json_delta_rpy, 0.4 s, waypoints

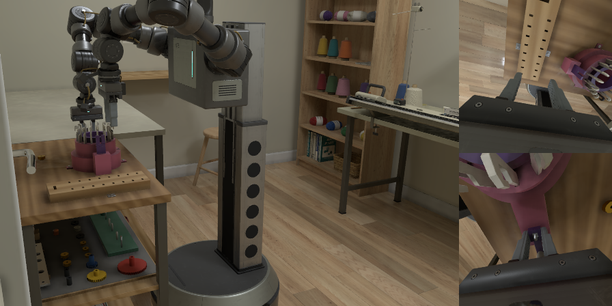R 471 -145 65, 0 0 -100, 100 -3 0, 23. L 473 240 213, 0 0 -100, -2 -100 0, 55. Base. Camera 807 1631 531, -45 -85 -29, -88 47 2

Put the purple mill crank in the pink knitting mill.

{"right": {"position": {"x": 0.2, "y": 0.0, "z": -0.2}, "rotation": {"roll": 0.1, "pitch": 0.0, "yaw": 0.4}, "grip": 0.32}, "left": {"position": {"x": -0.1, "y": -0.7, "z": -0.6}, "rotation": {"roll": 0.0, "pitch": 0.1, "yaw": 0.0}}, "base": {"forward": 0.2, "left": 0.0, "turn_left": 0.0}}
